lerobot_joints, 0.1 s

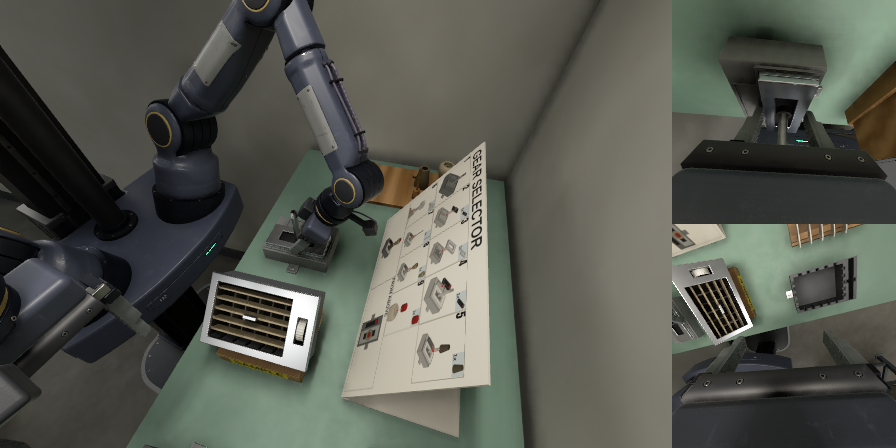R joints -14 4 -1 100 -20 81 17, 380 -220 284, 0 0 -100, 0 -100 0, 110. L joints 0 43 4 99 -13 73 27, 362 160 63, -55 -9 -83, 17 -99 0, 57. Torso joints 540. Base. Camera 632 -181 592, -31 58 -75, 89 45 -2
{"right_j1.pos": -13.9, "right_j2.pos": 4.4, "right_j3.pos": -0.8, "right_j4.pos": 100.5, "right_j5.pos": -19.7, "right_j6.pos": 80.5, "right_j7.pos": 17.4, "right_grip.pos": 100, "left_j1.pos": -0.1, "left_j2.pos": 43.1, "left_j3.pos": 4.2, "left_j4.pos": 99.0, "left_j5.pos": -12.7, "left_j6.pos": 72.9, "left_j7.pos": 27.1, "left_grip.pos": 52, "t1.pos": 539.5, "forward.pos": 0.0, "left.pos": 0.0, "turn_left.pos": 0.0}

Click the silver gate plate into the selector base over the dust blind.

{"right_j1.pos": -13.9, "right_j2.pos": 4.5, "right_j3.pos": -0.8, "right_j4.pos": 100.3, "right_j5.pos": -19.7, "right_j6.pos": 80.6, "right_j7.pos": 17.3, "right_grip.pos": 100, "left_j1.pos": 0.2, "left_j2.pos": 43.8, "left_j3.pos": 3.9, "left_j4.pos": 99.8, "left_j5.pos": -13.2, "left_j6.pos": 70.8, "left_j7.pos": 27.1, "left_grip.pos": 43, "t1.pos": 538.9, "forward.pos": -0.2, "left.pos": -0.1, "turn_left.pos": 0.0}
